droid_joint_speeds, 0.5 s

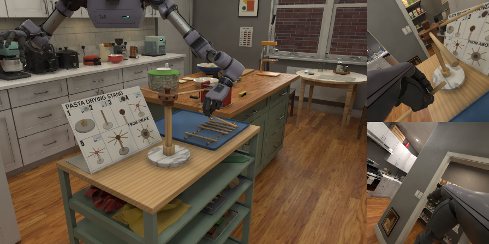R joints -22 48 135 -7 -40 60, 470 -346 450, 62 9 -78, 79 -9 61, 96, tips 15 -12 123, 26 105 124, 5 106 125, -16 106 122, -40 102 103. L joints 13 41 73 76 -73 -54, 476 467 189, -7 -15 -99, -76 65 -4, 4, tips 15 -37 124, 21 -57 125, 5 -56 125, -12 -42 56, -28 -39 51. Torso joints 759. Base. Camera 1696 351 592, -94 0 -34, 0 100 0

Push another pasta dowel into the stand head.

[0.00, 0.00, 0.00, 0.00, 0.00, 0.00, 0.00, 0.000, 0.000, 0.000, 0.000, 0.000, 0.000, 0.000, 0.000, 0.000, 0.000, 0.000, 0.000, 0.000, 0.000, 0.000, 0.56, -0.35, 0.00, -0.52, -0.41, 0.06, 1.00, 0.000, 0.000, 0.000, 0.000, 0.000, 0.000, 0.000, 0.000, 0.000, 0.000, 0.000, 0.000, 0.000, 0.000, 0.000, 0.000, 0.000, 0.000, 0.000]
